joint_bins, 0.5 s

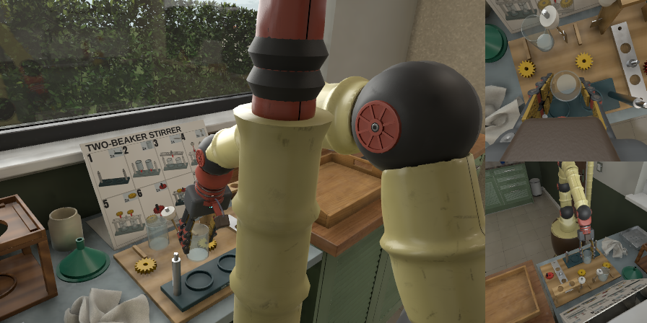R joints -17 -12 26 105 -1 39 3, 545 159 93, 36 10 -93, 25 -97 -1, 54. Torso joints 41. Base. Camera -194 260 601, 89 -25 -38, -25 -97 4

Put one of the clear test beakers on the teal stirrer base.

140 110 128 143 104 134 187 84 128 128 128 128
